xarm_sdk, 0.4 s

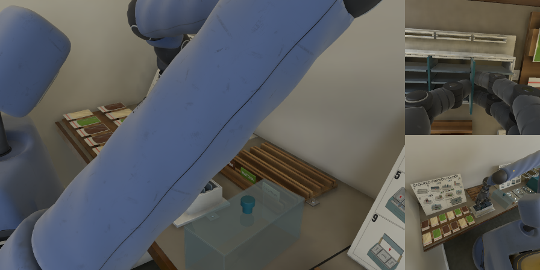R 369 199 75, -3 6 -100, -32 95 7, 0, tips 0 -11 176, 15 9 178, -15 9 177. Base. Camera 234 -607 518, 23 87 -44, 97 -25 -1
arm.set_servo_cartesian([368.9, 198.9, 74.8, 176.2, -0.3, -161.4])
arm.set_gripper_position(0)
arm.move_thumb(0.0, -11.0, 175.6)
arm.move_index(15.2, 9.2, 177.6)
arm.move_middle(-15.2, 9.3, 177.3)
base.move(0.0, 0.0, 0.0)

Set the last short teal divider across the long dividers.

arm.set_servo_cartesian([369.1, 199.3, 74.0, 176.2, -0.3, -161.5])
arm.set_gripper_position(18)
arm.move_thumb(0.0, -14.8, 176.1)
arm.move_index(15.2, 12.6, 177.9)
arm.move_middle(-15.2, 12.7, 177.6)
